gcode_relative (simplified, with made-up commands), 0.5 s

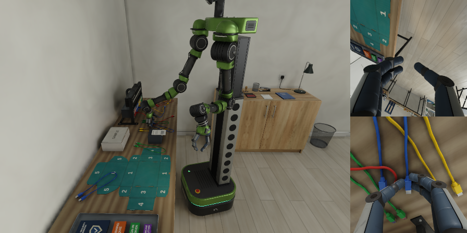R 506 -261 797, 3 2 -100, 64 77 3, 8, tips 0 -15 145, 12 9 146, -12 11 146. L 281 428 991, 33 34 -88, -94 6 -33, 22, tips 0 20 146, 12 -19 147, -12 -19 147. Base. Camera 637 1314 1706, -20 -86 -46, -97 23 -1

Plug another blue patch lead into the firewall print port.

T1 G91 G1 X0.0 Y0.0 Z13.4 A-0.1 B-0.1 C1.0 S0.0
T1 M100 (thumb) 0.0 3.3 -1.6
T1 M100 (index) 0.0 -2.7 -1.3
T1 M100 (middle) 0.0 -2.7 -1.1
T2 G91 G1 X0.0 Y0.0 Z0.0 A0.0 B0.0 C0.0 S21.8
